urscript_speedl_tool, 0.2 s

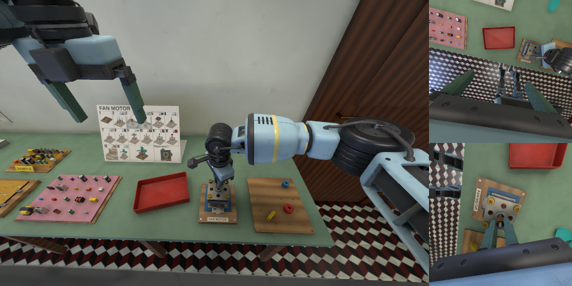R 15 463 297, 1 100 0, -47 1 88, 16. L -201 144 239, 0 100 0, 100 0 -3, 110. Base. Head 2 42. Camera 608, 0 67 74, 100 0 0

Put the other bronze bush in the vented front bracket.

speedl(in_tool([0.001, 0.002, 0.039, 0.00, 0.00, 0.00]), a=5) # right
rq_move(229) # right
speedl(in_tool([0.000, 0.000, 0.000, 0.00, 0.00, 0.00]), a=5) # left
rq_move(0) # left
set_base([0.000, 0.000, 0.00])
set_head([0.00, 0.00])
